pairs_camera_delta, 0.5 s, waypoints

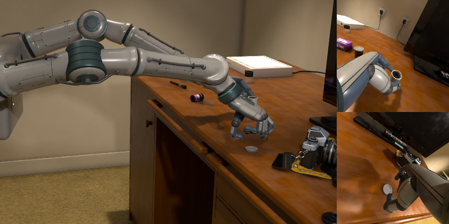R 225 78 1517, 1 96 29, 99 2 -11, 24, tips 16 18 106, 16 78 106, 6 36 87, -9 31 78, -18 32 70. L 268 -40 1808, 69 66 -29, -55 22 -81, 9, tips 15 -25 122, 16 -66 123, 7 -33 74, -8 -29 67, -17 -31 59. Camera 525, 3 -96 -28

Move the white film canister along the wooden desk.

R: position x=+0 y=+8 z=+3 thumb thumb_x=+0 thumb_y=+0 thumb_z=+0 index index_x=+0 index_y=-1 index_z=+0 middle middle_x=+0 middle_y=+0 middle_z=+0 ring ring_x=+0 ring_y=+0 ring_z=+0 little little_x=+0 little_y=+1 little_z=+0 | L: position x=-83 y=+21 z=-79 rotation rx=-0.6 ry=+5.1 rz=+1.7 grip=-9 thumb thumb_x=+0 thumb_y=-9 thumb_z=-2 index index_x=+1 index_y=+7 index_z=-1 middle middle_x=+0 middle_y=+0 middle_z=+0 ring ring_x=+0 ring_y=+0 ring_z=-1 little little_x=+1 little_y=+0 little_z=+1
